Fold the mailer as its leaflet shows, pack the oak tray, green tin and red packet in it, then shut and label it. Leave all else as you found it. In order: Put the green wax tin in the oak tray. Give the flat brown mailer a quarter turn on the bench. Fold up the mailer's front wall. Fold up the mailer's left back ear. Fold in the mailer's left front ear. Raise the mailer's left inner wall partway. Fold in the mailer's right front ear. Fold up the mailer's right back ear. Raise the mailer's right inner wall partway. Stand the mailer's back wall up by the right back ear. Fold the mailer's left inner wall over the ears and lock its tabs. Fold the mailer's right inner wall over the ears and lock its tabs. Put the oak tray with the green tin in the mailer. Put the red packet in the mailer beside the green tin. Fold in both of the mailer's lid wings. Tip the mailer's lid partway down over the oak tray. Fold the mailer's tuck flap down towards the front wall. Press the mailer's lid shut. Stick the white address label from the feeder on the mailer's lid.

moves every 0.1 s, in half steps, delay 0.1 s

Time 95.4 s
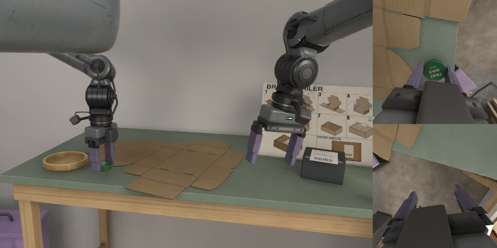C513 R551561418485599508595512527094e581472345 L438583469500600500458500409054e374479475

L406486550e413474476
L404496554e419480472
L402500555e425482469
L408500552
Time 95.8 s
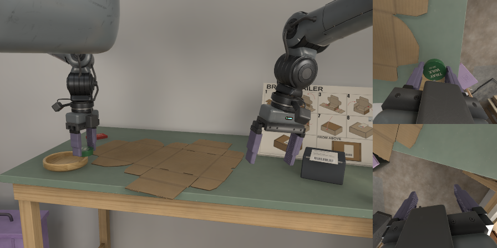C513 R551561418485599508595512527094e581472345 L422578478500600500458500409054e356473471

L425500541
L446500531
L473500517
L493500504
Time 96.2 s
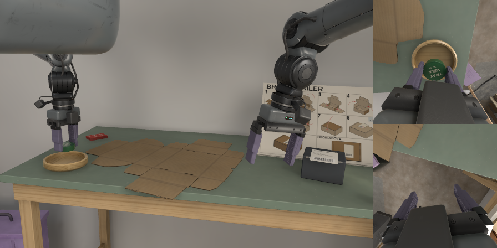C513 R551561419485599508595512527094e581472345 L404578488500600500458500409054e344470465

hold
hold
L502528499
L503552498
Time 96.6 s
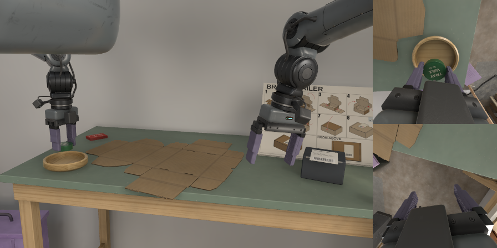C513 R551561418485599508595512527094e581472345 L401578490500600500458500409054e344470464

L504552495
L502540496
L502528499
L500518500500500500514
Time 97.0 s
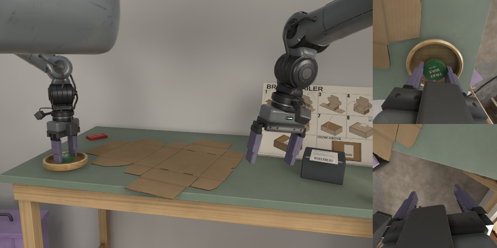C513 R551561418485599508595512527094e581472346 L402588489500600500458499409054e347475466

L500510500
hold
hold
hold
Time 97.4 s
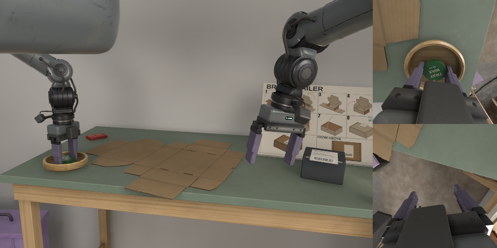C513 R551561419485599508595512527094e581472346 L402590489500600500458500409054e348476466

hold
hold
hold
R465500550511496503476 L509462499
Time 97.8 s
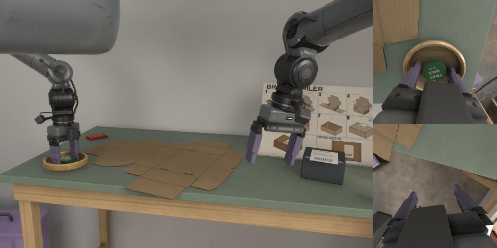C513 R551561418485599508595512527094e581472346 L402591489500600500458499409068e348476466

R430500599523492503500 L524428497e491468501
R415500618525492503500 L551434495502500499497e518474515
R419500613524492504500 L579462487502500499497
R421502609525492503500e471520572 L595482482502500499497
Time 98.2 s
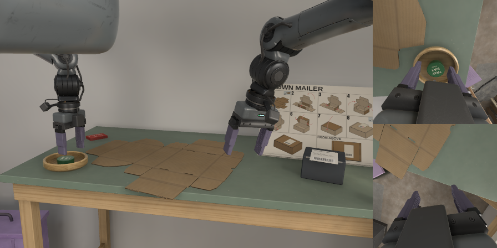C513 R539561436482596520594510533081e578475356 L408580488500600500458500409068e349472467

R418504611526490505500 L596490484502500499500
R418518611526490505500 L596494484503500498500
R421534609525492506500 L596500484
R422542606525492506500e447544563 L595506482502500499500
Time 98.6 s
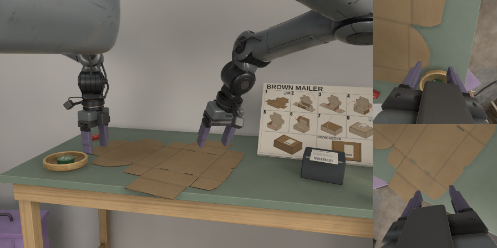C513 R519564463476589538591506542070e570481372 L432577484501600503458503409065e364474474

R423546604525492506500e441544560 L596510484503500498500
R424550603525492506500e433550555 L594512485
R427550599525492506500e426550552 L591514484502500499500
R441540580522492505500e433540541 L573512486502500499500
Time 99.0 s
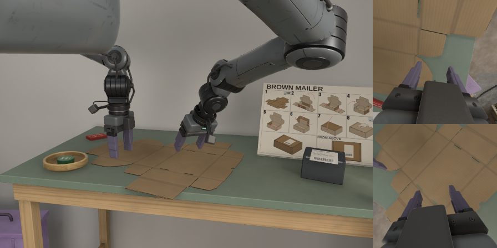C513 R503573484470581550588503548070e557491386 L451579481502600504459504409065e383478477

R459528556515494505500 L552508489502500499500
R480516529508498502500 L526504496
L507502500
L500500500
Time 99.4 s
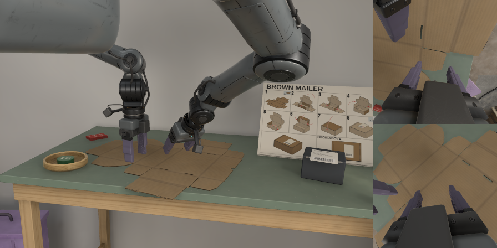C513 R494580497465574557586500552070e545498393 L463581479502600505459505409065e395480477

hold
R500500500
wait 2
L498500501
hold
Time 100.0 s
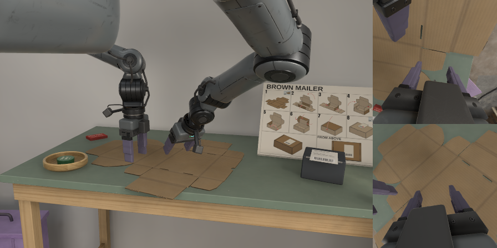C513 R494579497466574558586500551070e545498393 L463581478503600505459506409065e395480477

hold
hold
R500524500 L500512500
R499546498 L499524498
R497550495 L498530497
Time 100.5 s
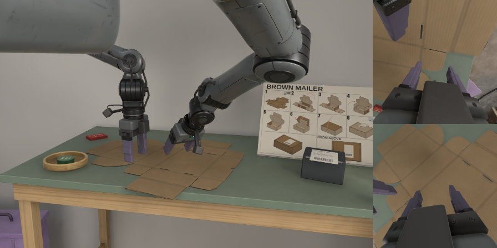C513 R494580497466574558586500551070e544499393 L463581479503600505459506409065e395481477

R499540498 L501528497
R502532499 L500522500
R500524500 L500516500
R501520497
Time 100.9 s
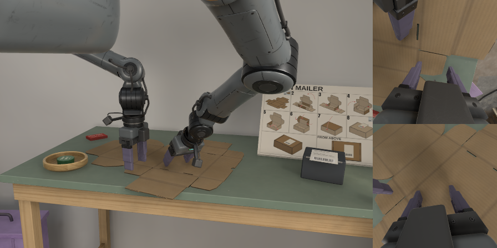C513 R493590497465574558586500551070e540503393 L462587478502600505459506409065e396484476

hold
R501520497
L497500499
hold
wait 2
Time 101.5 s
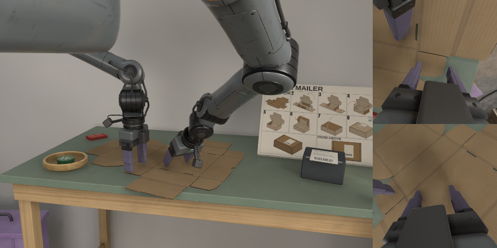C513 R493590497465573558586500552070e540504393 L462589478503600505459506409065e396485475

hold
L497500499
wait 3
L499504498
L499508498
L498516501
L498520504
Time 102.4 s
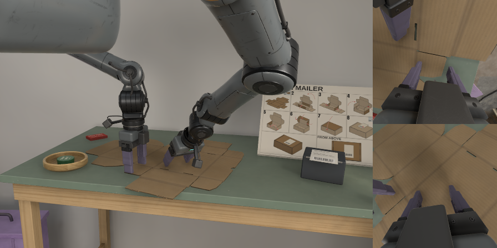C513 R493590497465573558586500552070e540504393 L462590478503600505459506409065e396485475

L504514510e512500500
L508504516
L509502518
hold
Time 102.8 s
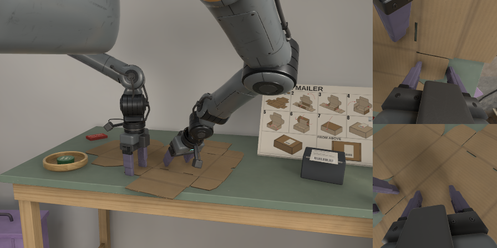C513 R493590497465573558586500552070e540504393 L463593479502600504459505409065e398486475

L502498508
L502496508
L502490508
L503484505
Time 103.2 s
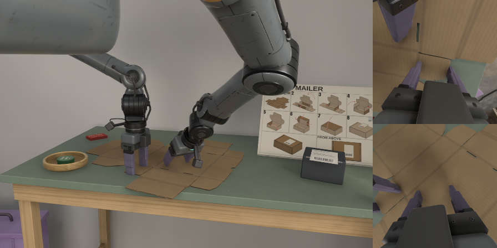C513 R494590497465573559586500551070e540504393 L463593480502600504458504409066e398486475

L504482507
L504480507
L505478509
L505476511
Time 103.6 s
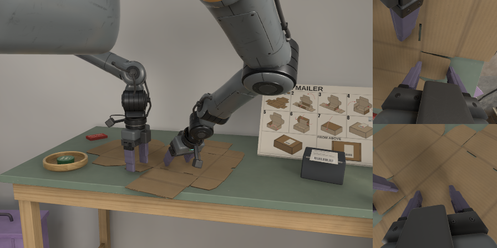C513 R494590497465573559586500551070e540504393 L463590481502600504458505409066e398484476

L507476515
L507478512
L499488494
L493502476
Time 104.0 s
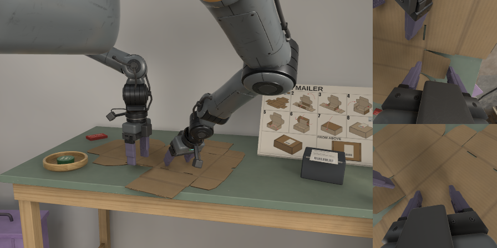C513 R494590497465573559586500551070e540504393 L464585483502600504458505409066e398481476

L490530476
L493550488
L501536506
L506510517
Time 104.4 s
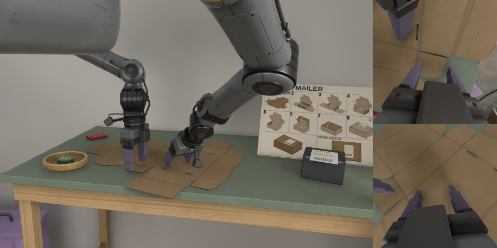C513 R494590497465573559586500551070e540504393 L463590479502600505459505409065e397485475

L509488518
L508474516
L509464523e504474507
L512462528503498498500
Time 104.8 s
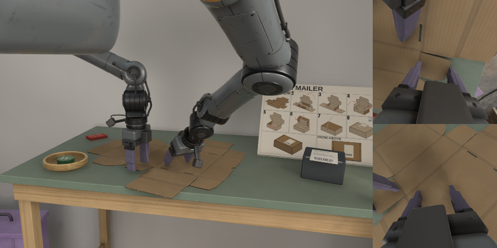C513 R494590498465573559586500551070e540504393 L464589482502600504458504409066e398484475

L516464530
L516472530502498499460
L515484528497498502460
L510496520492498502460
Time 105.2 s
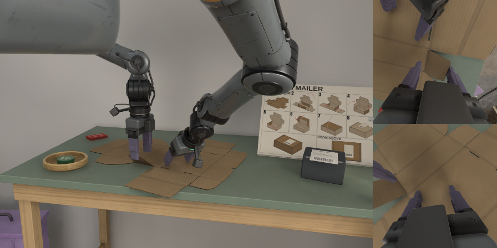C513 R494590498465573559586500551070e540504393 L466581487502600504458504409066e400479477

L503498505494500501500
L497500499498500501500
L496502498501500502460
L498502497500500500463
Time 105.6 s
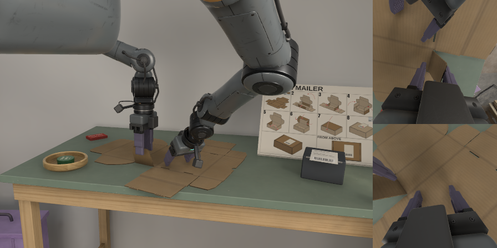C513 R494590498465573559586500551070e540504393 L468580490500600499459500409044e403479476

hold
hold
hold
hold
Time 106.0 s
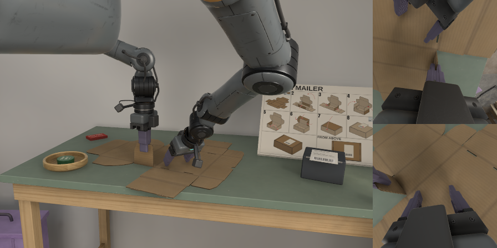C513 R494590498465573558586500551070e540504393 L468580491501600501459502409003e403479476

R499494491 L496504493497500502500
R499466491e521474504 L496502498498502501500
R500440500 L491500505500512500500
R502432503499498498503 L483500510500524500500
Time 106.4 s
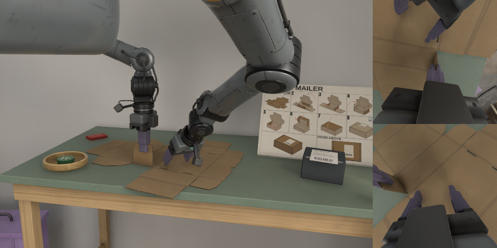C513 R493587496465574558586500551070e542502393 L468580491501600501458502409002e402479476

R500426496496494493500 L479500508498534501500
R500418484493488485500 L479500504498540501500
R507436454493484481500 L485500502500544500500
R507464423494484478500e547454478 L491500501500544500500
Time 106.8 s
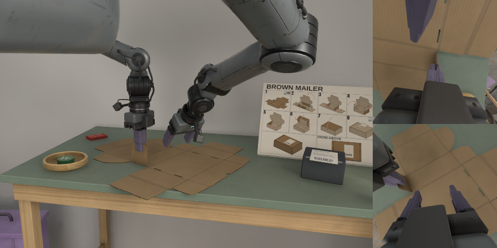C513 R493572496467576555584497554073e549492394 L464580492501600500440501420002e399477477

R507488404492484479500 L499500498500542500500
R508498401493486481500 L507500500500542500500
R509502400496486482500 L513500502501544502500
R509504400496486482500 L516500504501544502500e529486498
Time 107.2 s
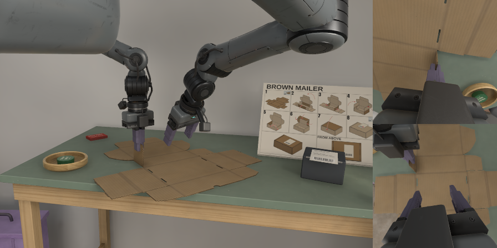C513 R495565479473584548576488564073e559484387 L463580493502600500417502444002e399475477

R509504403496486482500 L521500508500542500500e534484498
R509504403496486482500 L524500513500542500500e533492496
R509504400497486483500e526484470 L527500514500544500500e538494493
R509502403497486483500 L532500513500544500500
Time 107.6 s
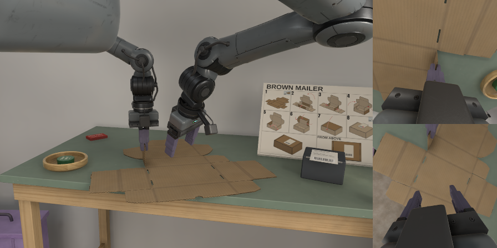C513 R497565454482589543565478573073e566481379 L468580494501600500402501480002e406472477

R510502405497486480500 L537500515500544500500
R508510406497486480500 L538500516501544502500
R508530418499486479500 L541500517501544502500
R508550436499484479500 L544500515502542499500
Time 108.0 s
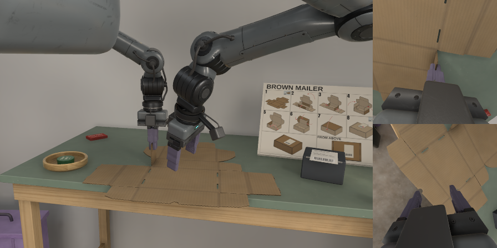C513 R499566435490591540554471579073e571479373 L474580497501600499401501510002e417471474

R504554465498488482500e491526505 L538500512502534499500
R501548490500492488500e487520513 L530498510500526500500
R501528502501496494500 L518498506500516500500
L507500500
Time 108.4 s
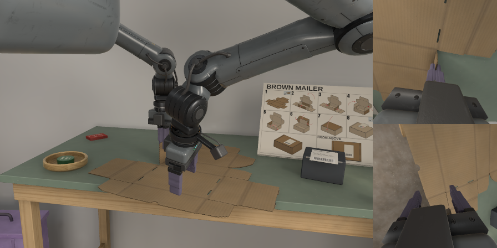C513 R501577423499592539541465584073e569484373 L484580500501600499409501541002e427471470

hold
hold
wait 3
L501502502
hold
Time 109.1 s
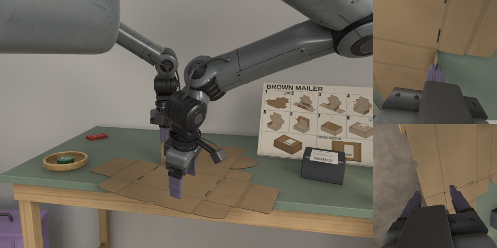C513 R501578423499592540541464584073e569485372 L485580500501600499410501543002e428472470

L500500500
hold
hold
R500504500 L500500500500500500540
R498508501 L498500501500500500540
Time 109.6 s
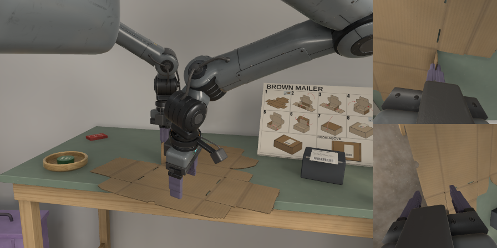C513 R501578423499592540541464584073e569485372 L485580500501600499410501543002e428472469

R498508501 L489500505500500500540
R500508500 L481494507498494501540
R500508500 L488462496492466502540
R500508500 L504432476484436505540
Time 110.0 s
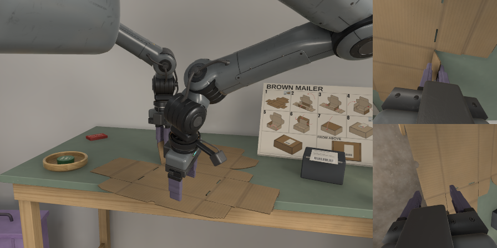C513 R501580424499592540541464584073e569486372 L483579501501600498409501541025e426471470

R498508501 L519450444479424504540
R500508500 L527486411478420502540
R498508497 L532508391478420499536
R499508498 L536512391480420494500e453540512
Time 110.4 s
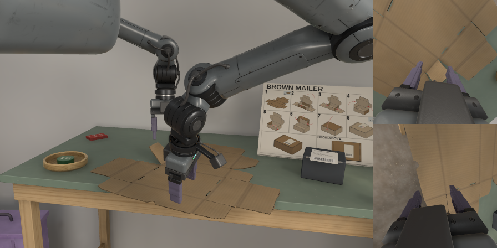C513 R501581424499592540541464584073e568487372 L485570493502599487400502496062e422470472

R499508503 L538514397480420491500
R499508503 L538520404481420488500
R499508498 L529546433483422484500
R499508498 L519570465486426485500
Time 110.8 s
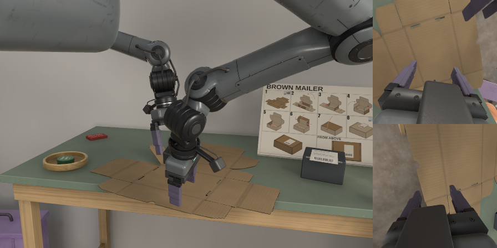C513 R500584424499592540541464584073e568488372 L494573466521595478426501433091e411482474

R498508501 L508580486491450489500
R500508500 L504576495497480495500
L501556502
R501504502 L501532502
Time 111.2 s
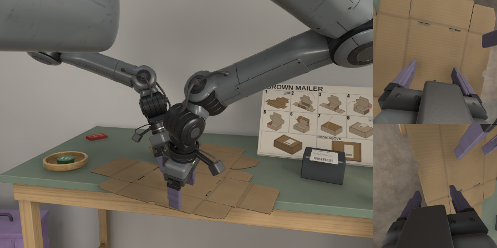C513 R500585424499592540541464584073e568489372 L497589462536592482457500410091e403497470

L498520501500500500500
hold
hold
hold
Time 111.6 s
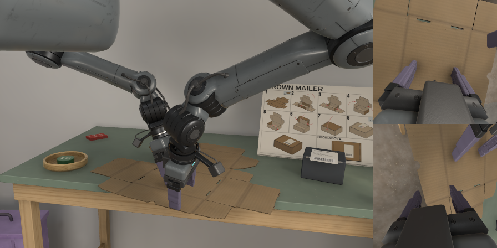C513 R500586424499592540541464584073e567489372 L497591462537591482457500410090e404498469

hold
hold
R501498497
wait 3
R505532497
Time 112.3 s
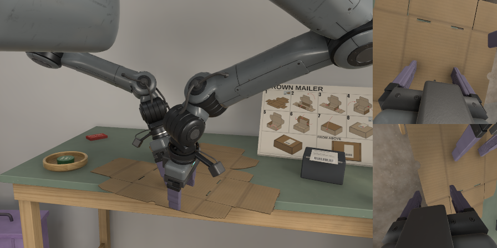C513 R500586424499592540541464584073e568489372 L497591462537591482457500410090e404498469

R508562498
R509546506
R510510520e497498511
R509482515498498501500e503484512 Le503502498
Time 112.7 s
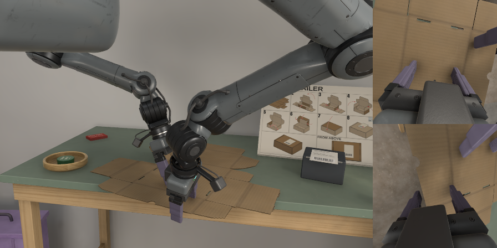C513 R501594424499592540541464584073e566493371 L497591462537591482457500410090e404498469

R506464506496500500500
R507452507
R510444520500500500500
R516442534
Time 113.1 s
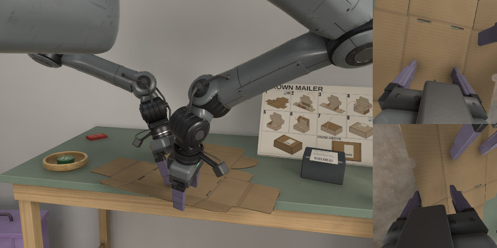C513 R503586427499593538540466585074e567489373 L497591462537591482457500410090e404497470

R521444546503500501460e504460514
R521456550504502500460
R521474546502502499460
R515506528493502504500
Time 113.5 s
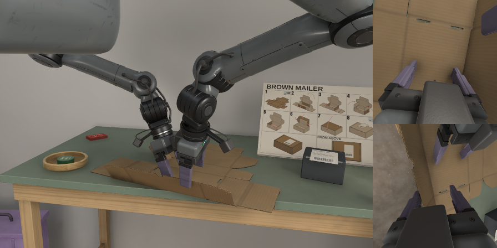C513 R507576436498592538540466585073e569481375 L498591463537591483457500410090e404497470

R509530515482502509500
R502534499471500513460
R498532492466500516460
R495532489469502514468
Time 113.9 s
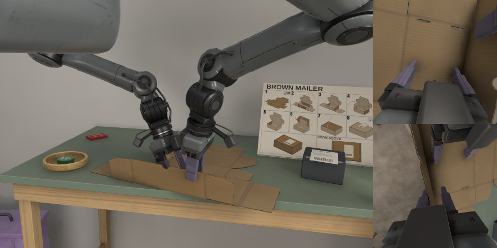C513 R507578438490597521542485590025e567481378 L498591463537591482457500410090e404497470

R495530489477502509500
R495526489
R495526489497500502500
hold
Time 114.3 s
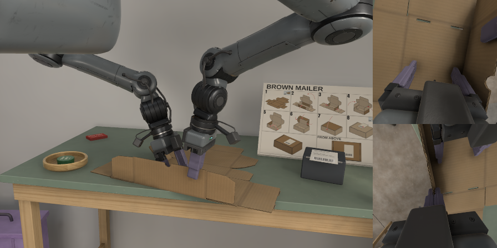C513 R507579437485599508543499590005e564481382 L498591463537591482457500410090e404497470

R496526490
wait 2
R499512494499500503515
R499500498
R501498502
